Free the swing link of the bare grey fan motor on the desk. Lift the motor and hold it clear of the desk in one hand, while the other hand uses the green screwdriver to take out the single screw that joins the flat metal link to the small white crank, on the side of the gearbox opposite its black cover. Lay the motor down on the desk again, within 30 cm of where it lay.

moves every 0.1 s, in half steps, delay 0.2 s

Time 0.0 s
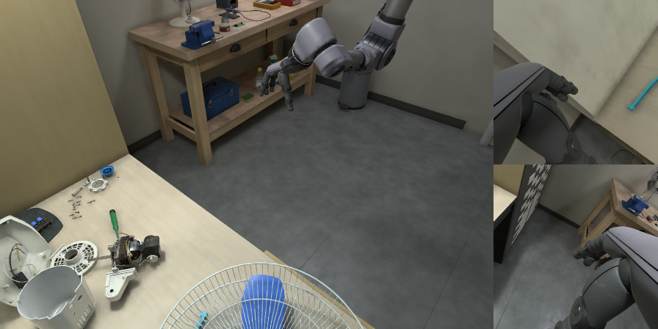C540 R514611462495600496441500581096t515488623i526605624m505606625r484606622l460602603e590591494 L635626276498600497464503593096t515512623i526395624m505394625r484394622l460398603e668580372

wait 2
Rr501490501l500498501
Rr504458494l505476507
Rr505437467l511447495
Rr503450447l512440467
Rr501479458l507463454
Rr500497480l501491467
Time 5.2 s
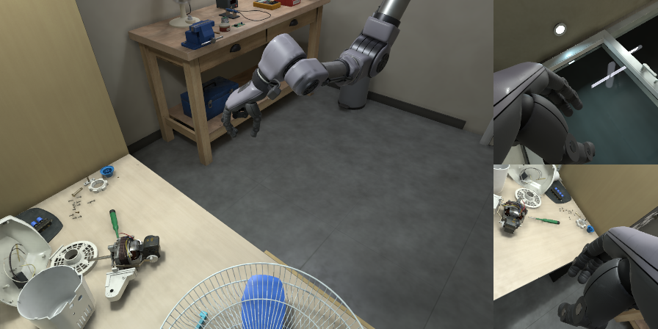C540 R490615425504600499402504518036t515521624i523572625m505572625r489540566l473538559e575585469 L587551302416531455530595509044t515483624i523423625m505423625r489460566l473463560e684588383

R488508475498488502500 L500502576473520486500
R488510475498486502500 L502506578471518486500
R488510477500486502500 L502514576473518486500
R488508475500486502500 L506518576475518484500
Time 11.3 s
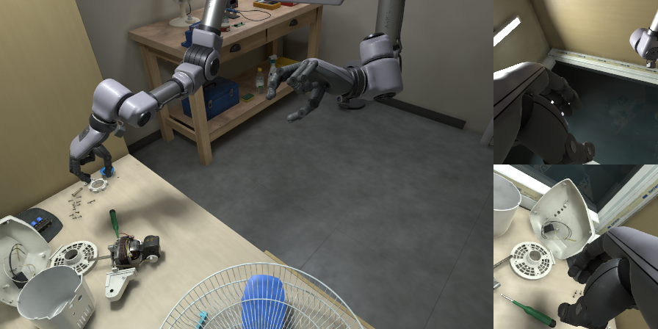C540 R390639415500600500410500457036t515521624i523572625m505572625r489540566l473538559e458597493 L512579393428537442564569465044t515483624i523423625m505423625r489460566l473463560e592609478

R500540500e500542500 L500540500e500542500
R500540500e500542500 L500540500e500540500
R500540500e500540500 L500540500e500540500
R500540500e500540500 L500540500e500540500
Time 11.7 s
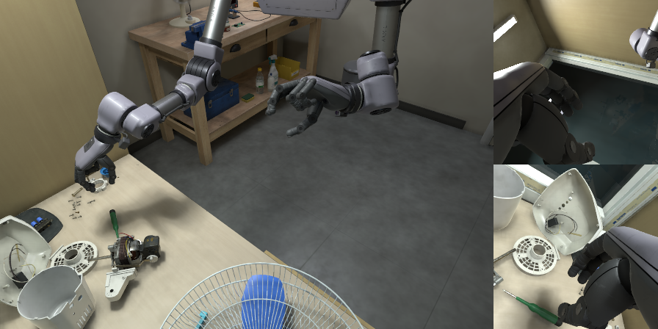C540 R390648415500600500410500457036t515521624i523572625m505572625r489540566l473538559e458606493 L512587393428537442564569465044t515483624i523423625m505423625r489460566l473463560e592618478

R500540500e500540500 L500538500e500540500
R500540500e500540500 L500538500e500540500
R500538500e500540500 L500538500e500540500
R500538500e500540500 L500540500e500540500
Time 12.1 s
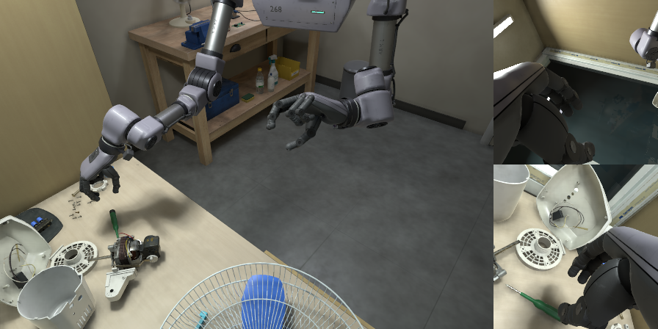C540 R390657415500600500410500457036t515521624i523572625m505572625r489540566l473538559e458615493 L512596393428537442564569465044t515483624i523423625m505423625r489460566l473463560e592627478

R500534500e500542500 L500536500e498542498
R500524500e500536500 L500524500e496536496
R500512500e500520500 L500512500e498520496
hold
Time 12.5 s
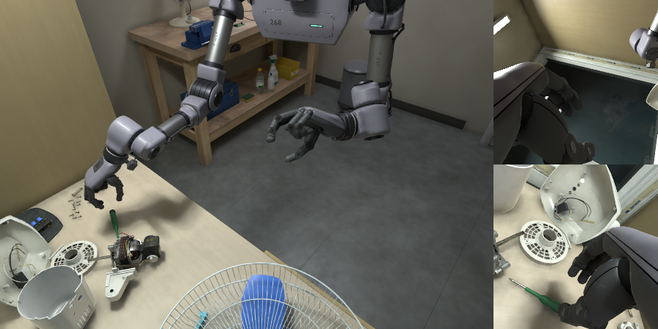C540 R390664415500600500410500457036t515521624i523572625m505572625r489540566l473538559e458624493 L512604393428537442564569465044t515483624i523423625m505423625r489460566l473463560e592636477

hold
hold
hold
R500506500
R496530498
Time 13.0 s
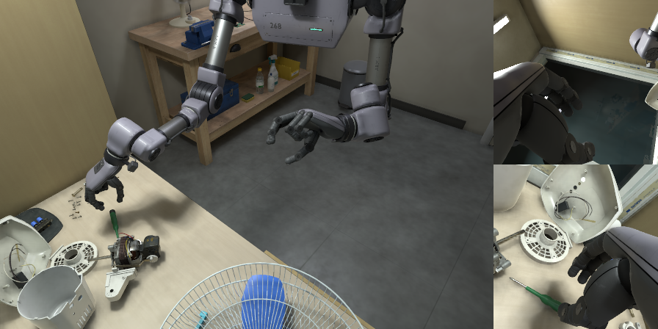C540 R390664415500600500410500457036t515521624i523572625m505572625r489540566l473538559e458625493 L512604393428537442564569465044t515483624i523423625m505423625r489460566l473463560e592636477

R494554497
R494564499
R496564498
R498556500
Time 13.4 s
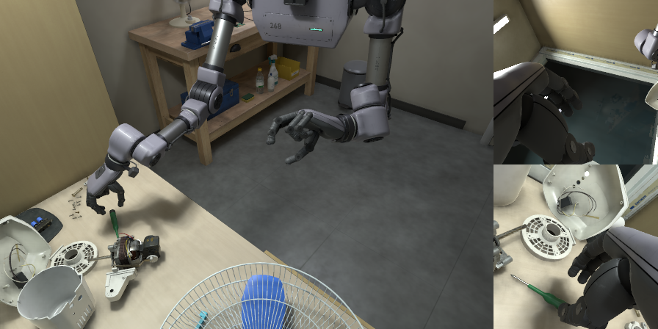C540 R389672415500600501410500457036t515521624i523572625m505572625r489540566l473538559e458624492 L512604393428537442564569465044t515483624i523423625m505423625r489460566l473463560e592636477

R500544500
R500524500
hold
hold
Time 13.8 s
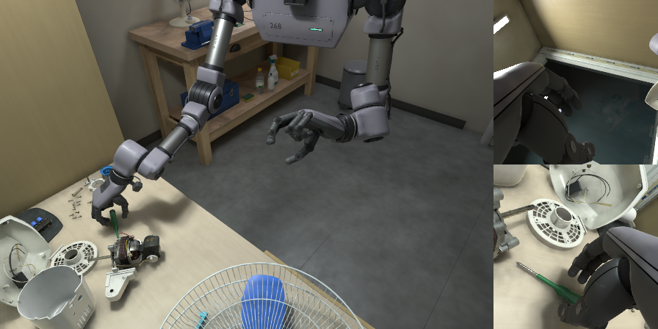C540 R389684415500600501410500457036t515521624i523572625m505572625r489540566l473538559e458624491 L512604393428537442564569465044t515483624i523423625m505423625r489460566l473463560e592636477

hold
R500508500
R500514500
R502516500
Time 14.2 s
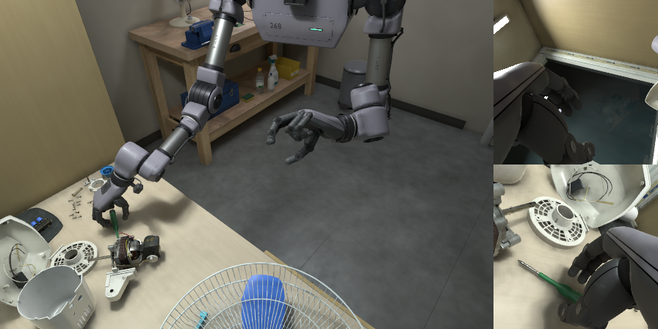C540 R389684415500600500410500457036t515521624i523572625m505572625r489540566l473538559e458624491 L512604393428537442564569465044t515483624i523423625m505423625r489460566l473463560e592636477

R502516500
R500516500
R500516500
hold
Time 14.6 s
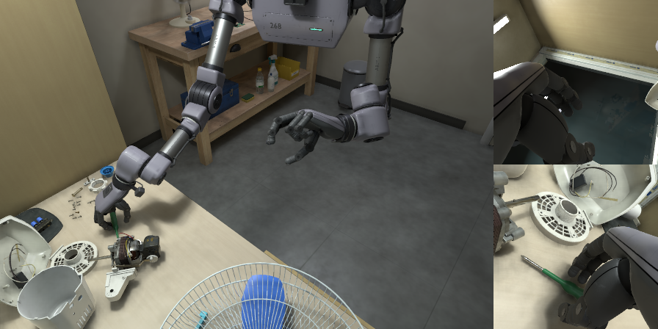C540 R389688414500600500410500457036t515521624i523572625m505572625r489540566l473538559e458623490 L512604393428537442564569465044t515483624i523423625m505423625r489460566l473463560e592636477

hold
hold
R500504500
R500506500
hold
